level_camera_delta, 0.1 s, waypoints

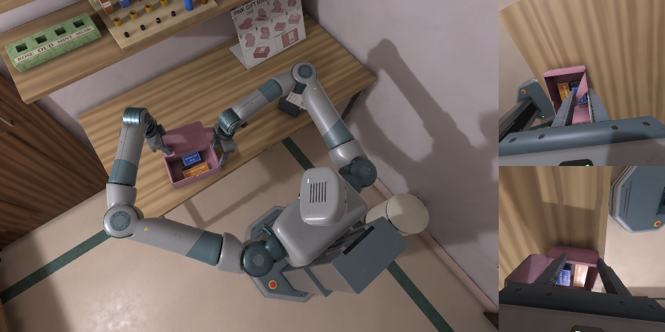R -129 1125 518, -25 96 -11, 39 0 -92, 76. L -336 1041 508, 12 99 5, -39 0 92, 33. Base. Camera 1205, 1 92 38, 100 -1 0

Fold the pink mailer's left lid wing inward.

R500511500500500499501 L503502509500500499499 B500500500
